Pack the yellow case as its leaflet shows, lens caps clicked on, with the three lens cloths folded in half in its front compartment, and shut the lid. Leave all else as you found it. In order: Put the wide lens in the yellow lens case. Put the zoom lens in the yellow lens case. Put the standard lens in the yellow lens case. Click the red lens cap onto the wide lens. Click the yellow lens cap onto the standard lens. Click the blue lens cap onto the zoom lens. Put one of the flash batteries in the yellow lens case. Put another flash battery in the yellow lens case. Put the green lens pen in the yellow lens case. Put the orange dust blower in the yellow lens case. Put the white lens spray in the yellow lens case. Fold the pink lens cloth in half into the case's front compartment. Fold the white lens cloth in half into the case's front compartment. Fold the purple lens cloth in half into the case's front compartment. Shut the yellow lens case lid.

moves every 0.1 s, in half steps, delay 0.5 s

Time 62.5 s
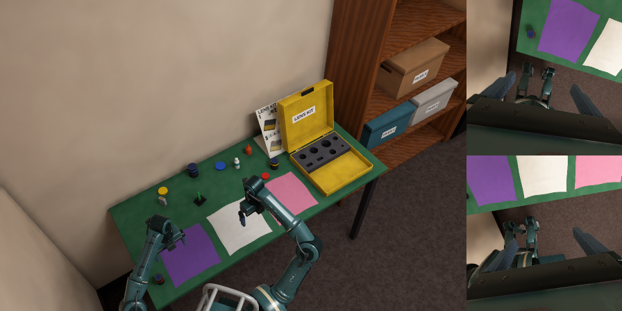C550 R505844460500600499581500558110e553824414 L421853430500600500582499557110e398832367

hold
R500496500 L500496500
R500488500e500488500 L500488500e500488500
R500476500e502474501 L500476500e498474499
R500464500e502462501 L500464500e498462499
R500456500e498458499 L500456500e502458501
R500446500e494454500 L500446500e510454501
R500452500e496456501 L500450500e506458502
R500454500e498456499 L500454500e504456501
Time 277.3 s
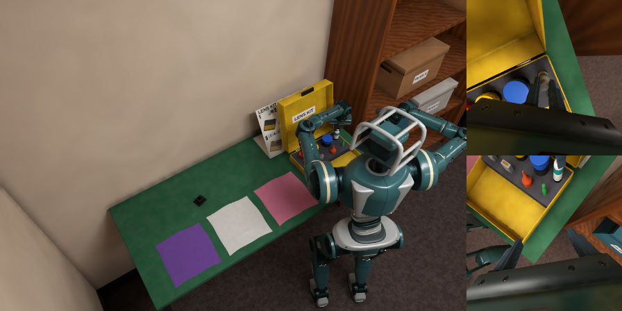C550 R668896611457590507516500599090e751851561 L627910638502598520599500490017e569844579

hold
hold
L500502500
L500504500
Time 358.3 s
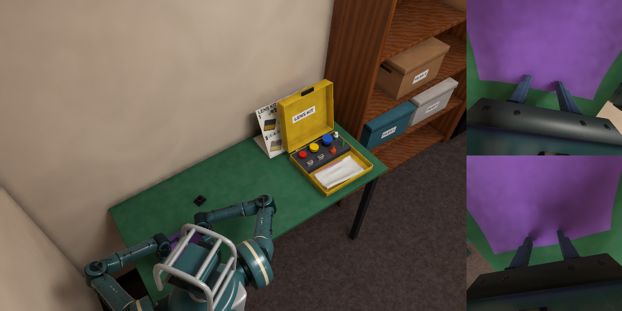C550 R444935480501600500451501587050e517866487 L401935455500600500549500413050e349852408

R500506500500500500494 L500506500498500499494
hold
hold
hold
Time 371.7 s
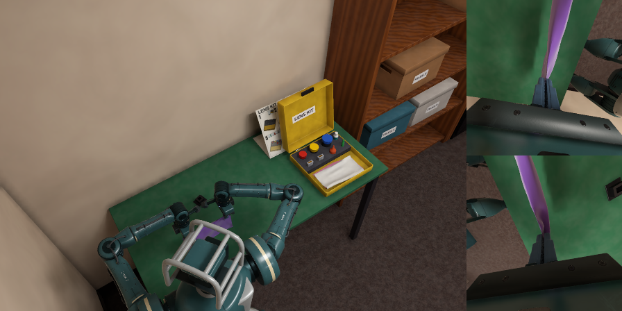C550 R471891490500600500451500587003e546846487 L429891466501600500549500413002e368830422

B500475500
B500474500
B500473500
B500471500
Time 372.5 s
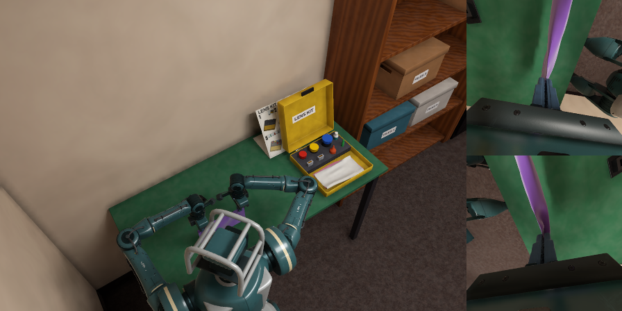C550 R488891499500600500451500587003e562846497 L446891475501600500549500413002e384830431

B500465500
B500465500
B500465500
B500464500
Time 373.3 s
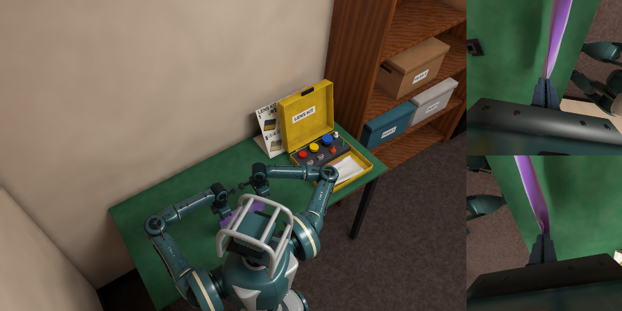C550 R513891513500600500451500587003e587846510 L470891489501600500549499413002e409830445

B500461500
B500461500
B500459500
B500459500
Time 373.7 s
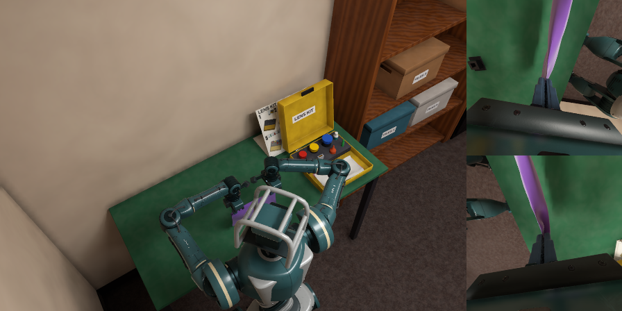C550 R525891520500600500451500587003e601846519 L482891496501600500549500413002e423830453

B500459500
B500459500
B500459501
B500459500
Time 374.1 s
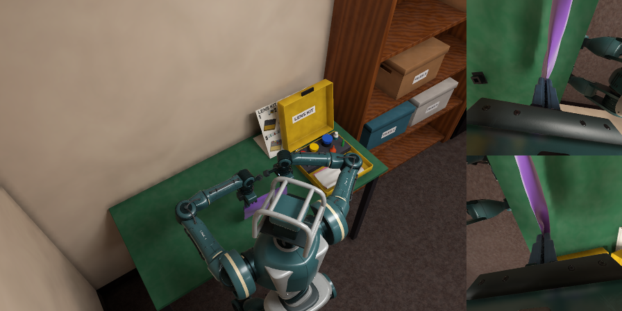C550 R541891530500600500451500587003e616846527 L499891506501600500549500413002e438830461

B499459500
B499460500
B500460500
B500460500
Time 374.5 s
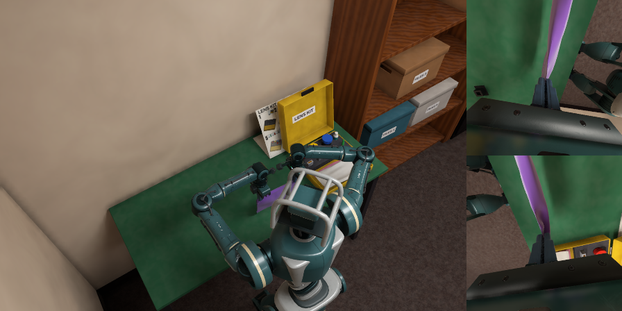C550 R557891539500600500451500587003e631846536 L515891515501600500549500413002e454830470

B500460500
B500461500
B500461500
B500462500
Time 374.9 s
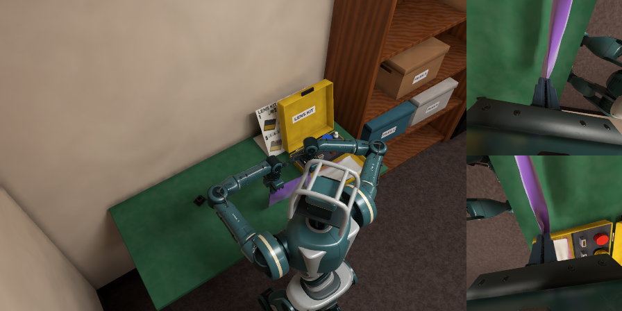C550 R573891547500600500451500587003e647846545 L530891523501600500549500413002e469830479

B500463500
B500464500
B500465500
B500465500
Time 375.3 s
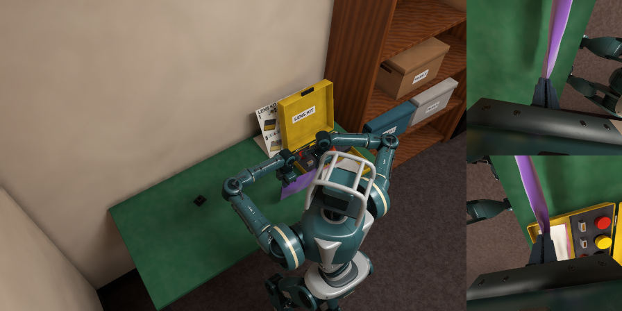C550 R588891556500600500451500587003e662846553 L546891532501600500549500413002e484830488

B500466500
B500467500
B500468500
B500469500
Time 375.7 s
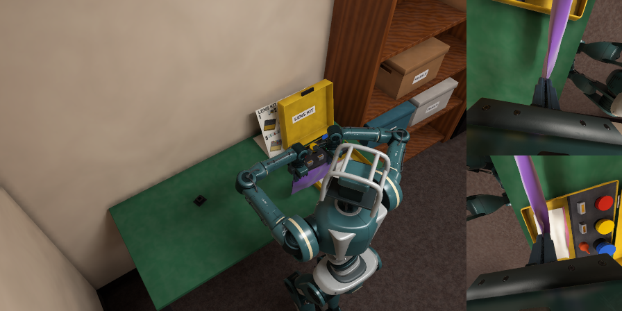C550 R600891563500600500451500587003e676846562 L558891539501600500549500413002e498830496

B500470500
B500472500
B500473500
B500474500
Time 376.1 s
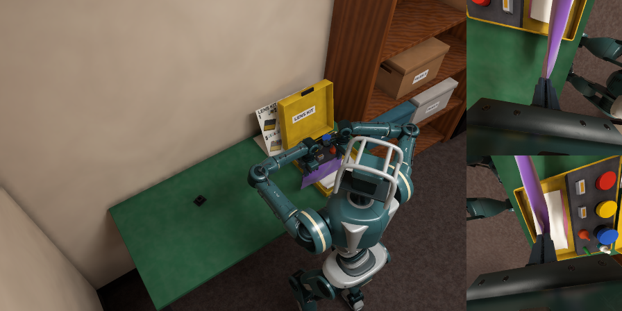C550 R615891572500600500451500587003e689846569 L573891548501600500549500413002e511830503

B500475500
B499477500
B499479500
B500480500
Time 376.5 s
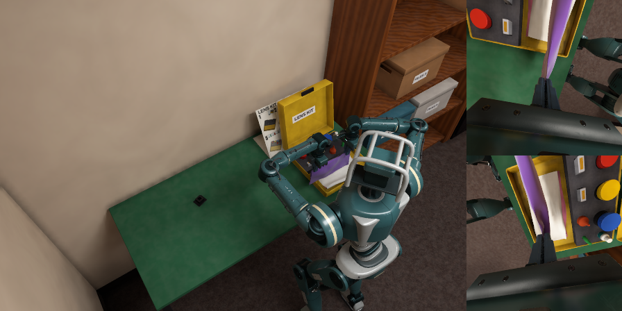C550 R626891578500600500451500587003e701846576 L584891554501600500549500413002e523830510

B500481500
B500482500
B500484500
B500486500
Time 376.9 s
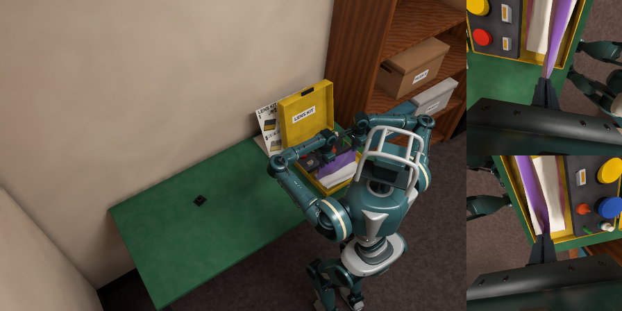C550 R636891584500600500451500587003e710846581 L594891560501600500549499413002e532830515

B500488500
B500490500
B500491500
B500493500
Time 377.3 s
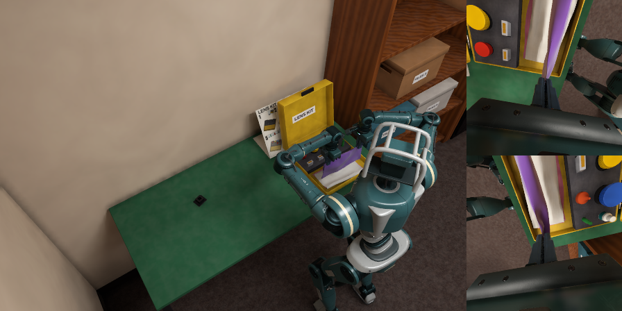C550 R643891588500600500451500587003e717846585 L601891564501600500549499413002e540830519

B500494500
B500496500
hold
hold
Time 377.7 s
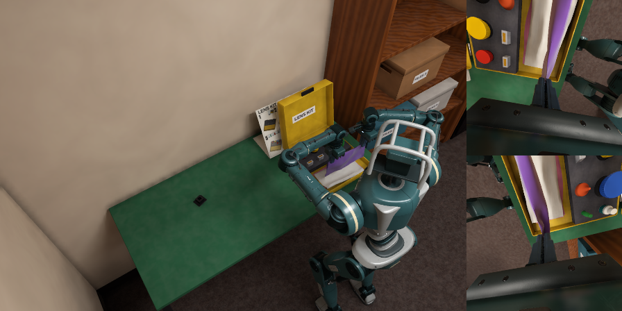C550 R647891590500600500451500587003e722846588 L605891566501600500549500413002e544830522

hold
R501502498 L501502498
R500504494 L502502494
R500506487500498500500 L500506487500498500500
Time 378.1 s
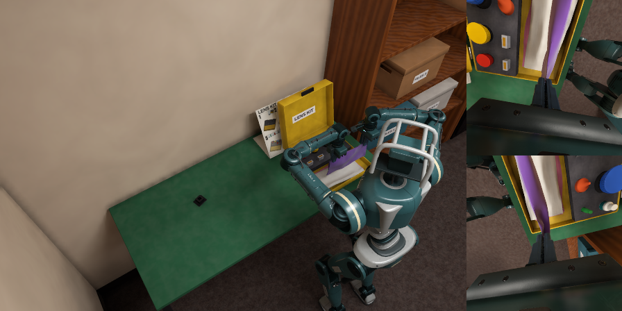C550 R650891592500600500451500587003e724846589 L608891568501600500549500413002e547830523

R498510480500496500500 L501510479
R500516475500496500500 L501516473500498500500
R501518473500496500500 L501518471500496500500
R501520477500496500500 L503520472
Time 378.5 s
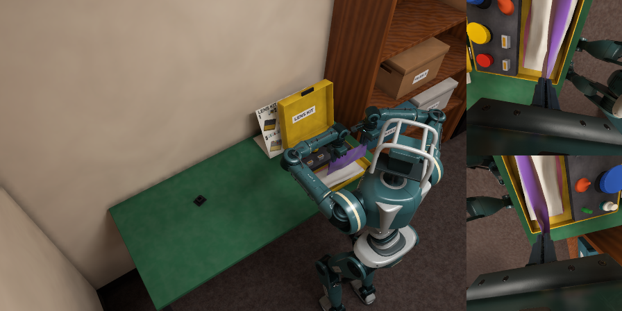C550 R650891592500600500451500587003e725846589 L608891567501600500549500413002e547831523

R503524480 L504522476499498502500
R505526485 L504524482
R506524489 L506526487
R504524493 L505526491
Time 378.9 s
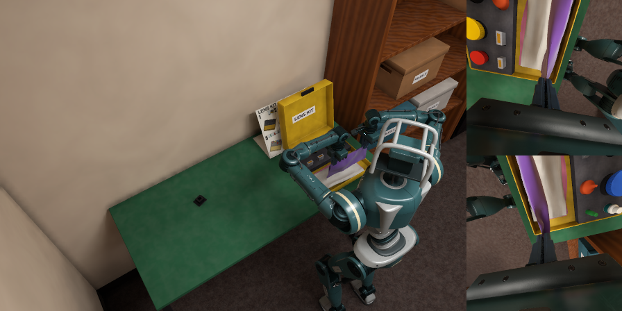C550 R650893588500600500449500586003e725847589 L608893563501600500550500413002e545831522

R502522494 L504524493
R501520496 L504520495
R503518499 L501520496
R502516501 L500518500
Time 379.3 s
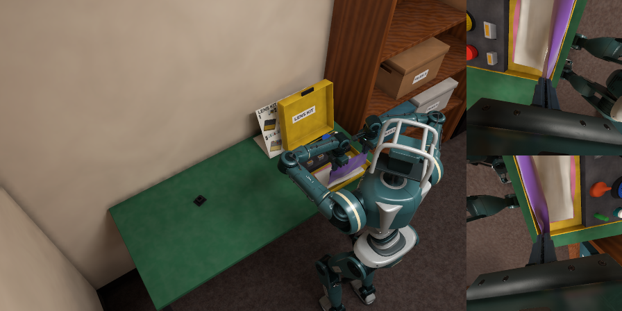C550 R651898583500600500448500585003e725849588 L609898558500600500552500414002e543833521

R499516504 L499516502
R496514507 L496514507
R492512510 L492514510
R492512512 L492512512
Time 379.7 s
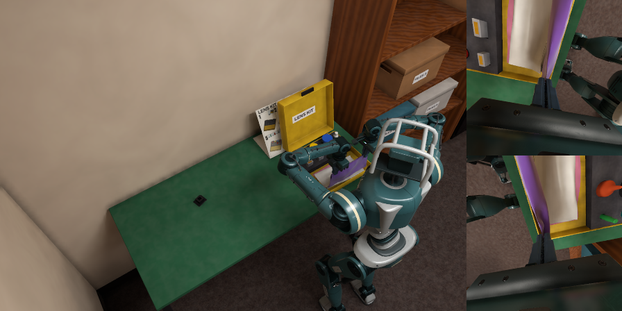C550 R651903582500600500448500585003e726851588 L610903556500600500552500414002e544836522

R491512516 L491512516e498502499
R490514518 L490512518
R489518520 L487514519
R487520519 L487518521501500498500
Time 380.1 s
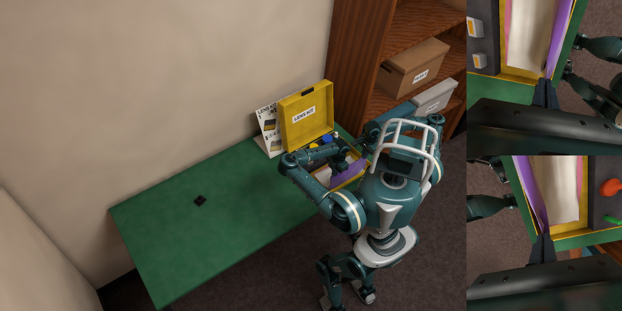C550 R651906583500600500448500585003e726853588 L609907557500600500552500414002e544838522

R487518519498500499500 L487518521499500497500
R487520519 L487520521
R487522519499500497500 L487520521498500499500
R487522519 L487520519
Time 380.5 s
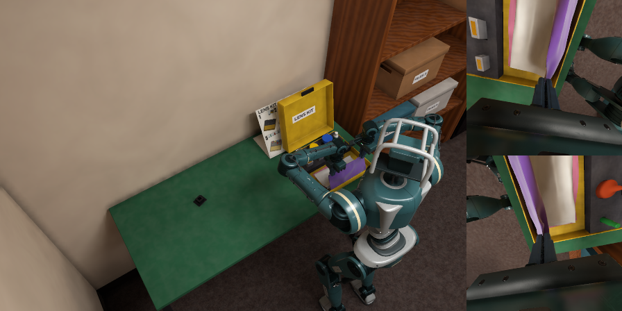C550 R649909586500600500448500585003e724854589 L607910560500600500552500414002e544839522

R490522518498500499500 L487522519498500499500
R490522518 L489524520
R490522518498500499500 L489522520498498499500
R490522518 L487522519
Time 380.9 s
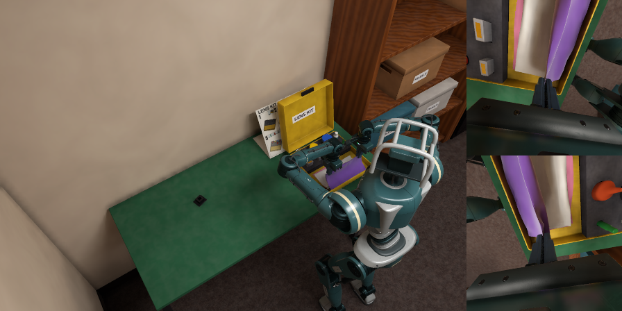C550 R646914590501600498448502585003e721856590 L605914565501600499552498414002e544842523

R490524518 L488522517499500497500
R491522516500500500500 L490522518
R491520516498500499500 L490522518e507510504
R491520516 L491520516500500500500e507508504
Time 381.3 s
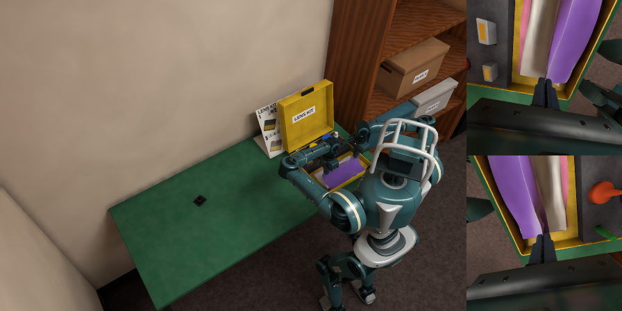C550 R644918594502600497448503585003e718858591 L602918569501600497552497414002e545846523

R491520514e484502505 L491520514e508508503
R491518514 L491518514498500499500
R491516514500500500500 L491518514
R492516512 L491516514
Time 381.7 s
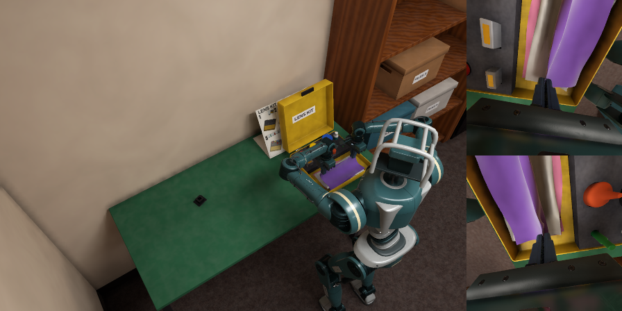C550 R642924598502600496448504585003e715860591 L600923573503600496552495415002e546849524

R495514509 L492512512
R496510505 L496508507
R497504503
R499502502 L499502502
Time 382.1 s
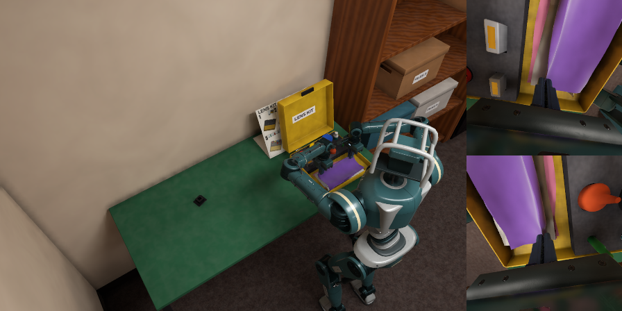C550 R640928601503600495448505585003e712861592 L598928577503600495552494415002e547851525

hold
L500500500
hold
R500500500499500497512 L500500500500500500513
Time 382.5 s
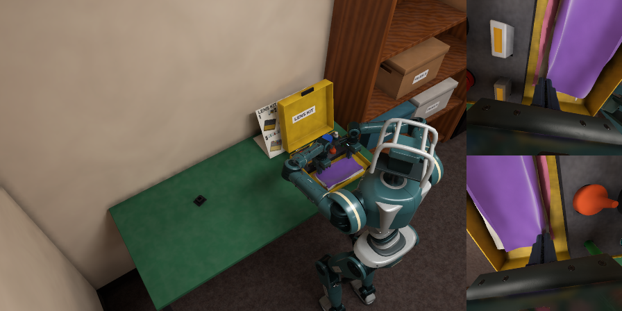C550 R638931603503600495448506585003e710862592 L596931579503600495552494415002e549853526

hold
R500500500500500500500
hold
hold
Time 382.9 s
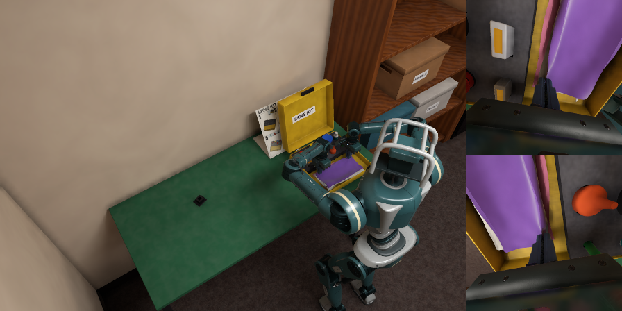C550 R638931603503600495448505585003e710862592 L596931579503600495552494415002e549853526

hold
R499500502
L497498501
R497498503 L497498503
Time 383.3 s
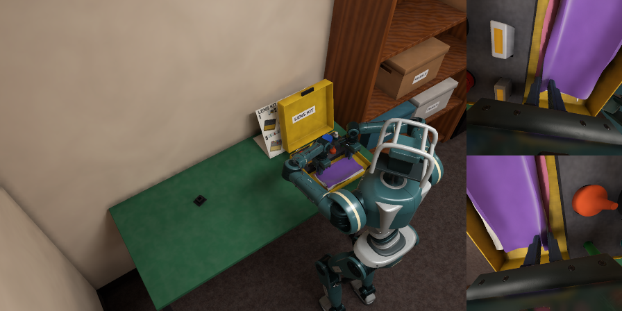C550 R638931603503600495448506585015e709862592 L596931579503600495552494415015e549853526

R496496505500500500503 L496496505
R496492507 L498492506
R496490507 L498488506500500500503
R496488505501500503500 L498486506
R499486504 L499482504502500501503
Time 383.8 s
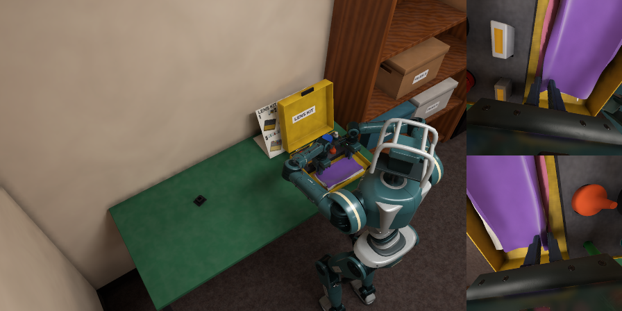C550 R638931603503600495448506585015e709862592 L596931579503600495552494415015e549853526

R499482504502500501500 L501476498504500501500
R499478502504500501506 L502472494504500501505
R501472498505500504500 L501470490506500502500
R504468493505500504511 L502470482506500500511
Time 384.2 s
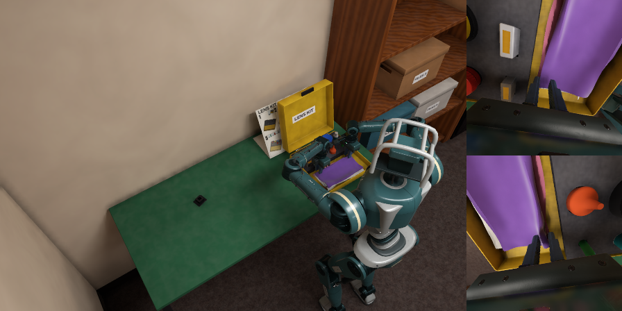C550 R637929605503600495448506585018e708862593 L595929580503600495552494415018e549853526

R510464489504500506500 L503476467508500494500e465478473
R515460486506500508510 L501484454510500489513
R520458479506500508500 L500486443509500486500
R523458474505500510511 L501488439509500484513
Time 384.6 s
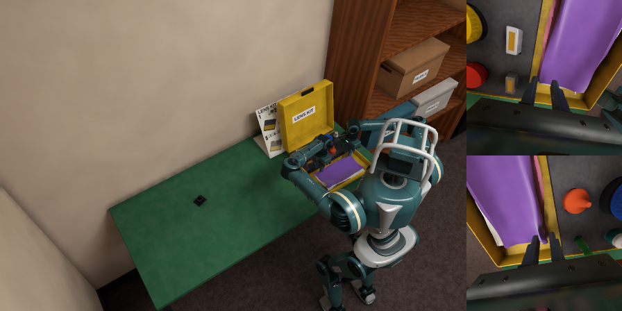C550 R637925605501600497448503585024e709860593 L595923580502600498552497415026e548850525

R528456473504498512500e552476482 L502490437509500484500
R528456473504498512510 L502490437508500482513
R526460473505500510500 L500490443508500484500
R522466478503500509500 L500494449507500485500
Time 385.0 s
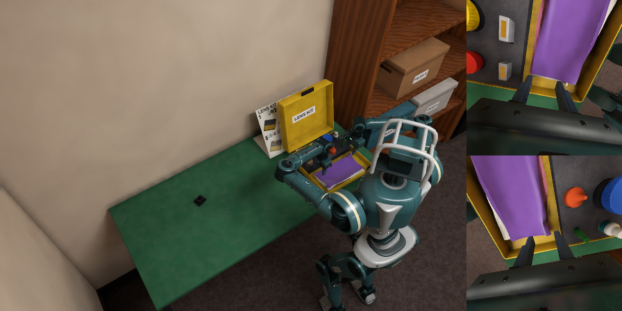C550 R640917603496600502448497585041e715858592 L595919572507600505552500414048e540846520

R515476486502500507500 L501496466505500491500
R509486492 L500498481502500494500
R503494497 L500500494501500498500
R500500500500500500500 L499500497
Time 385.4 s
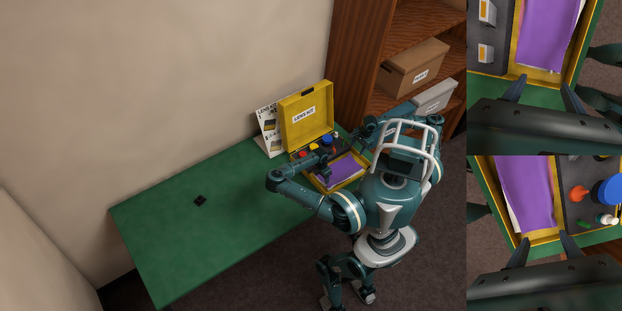C550 R645908598489599505448490585059e726853588 L596916560518598511552500415068e529846507

hold
L500500500
R500500500 L499500502500500500496
L501504504
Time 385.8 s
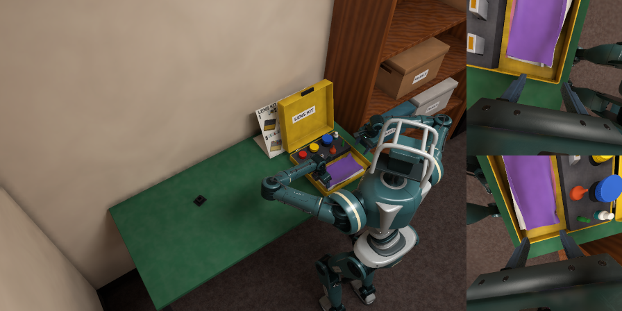C550 R648902594484598507448485584060e732851585 L595915552526595515552500415070e523847498

L499506508499500502479
L498514518497500503500
L497520528496500505466
L496524532496500505500
L495522534498500506467
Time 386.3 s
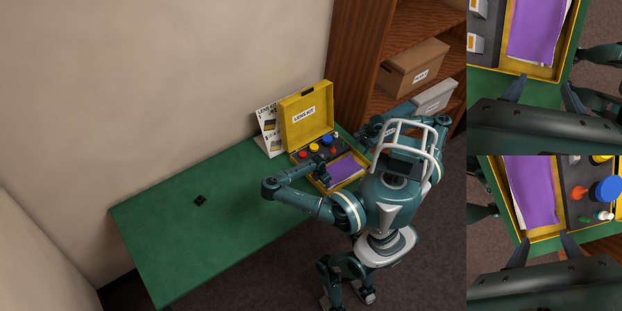C550 R648903594484598507448485584060e732851584 L595915552525596515552500415066e523847498

L498524531498500506500
L499524527498500506500e520506528
L500526519499500504500e518506523
L503528511499500504500
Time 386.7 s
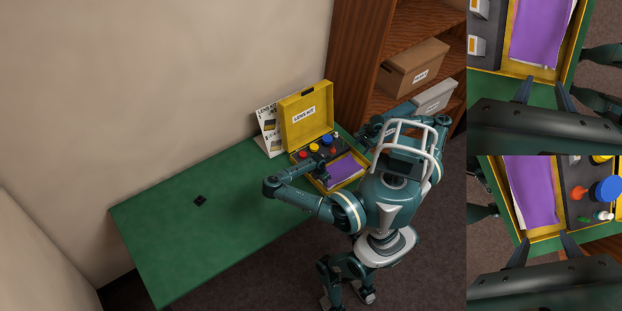C550 R648903594484598507448485584060e732851584 L595918556523596514552499415039e525849501

L505530504
L506528502499500502500
L507524498
L508518494
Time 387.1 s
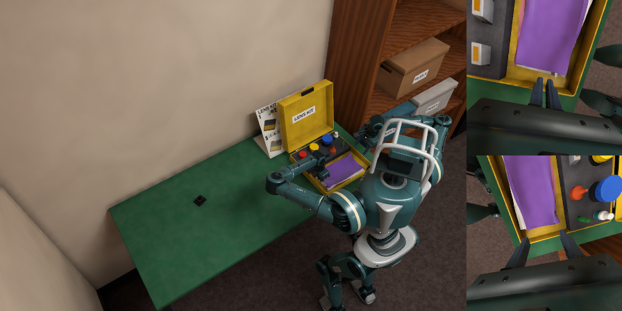C550 R648903594484598507448485584060e732851585 L595923563519597511552500415003e529851507

L508512490
L508506488
L509504486
L509502486
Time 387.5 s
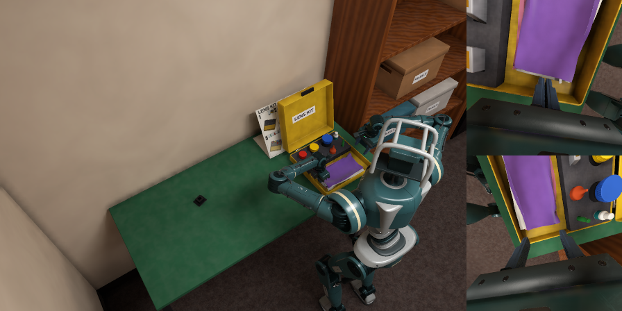C550 R648903594484598507448485584060e732851585 L596929564517598510552500414002e532853510

L506500487
L506500487
L509500486
L509500486
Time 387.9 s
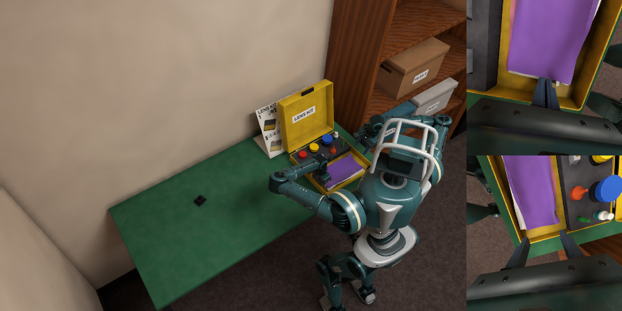C550 R648903594484598507448485584060e732851584 L597932562517598511552500414002e532855511

L506500487
L506498487
L506496487
L504492489
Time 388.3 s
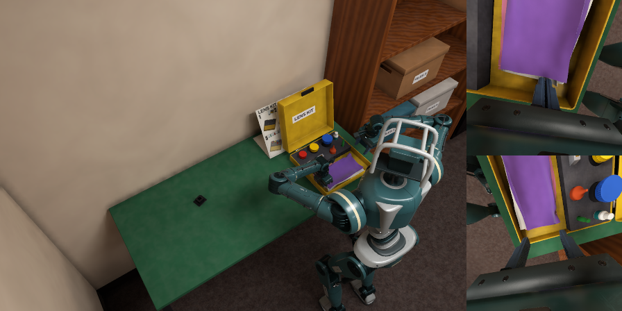C550 R648903594484598507448485584060e732851584 L599932559517598511552500414002e532855510

L501486492
L499482491500500500507e493482496
L494476492501500498500
L492468493501500496513
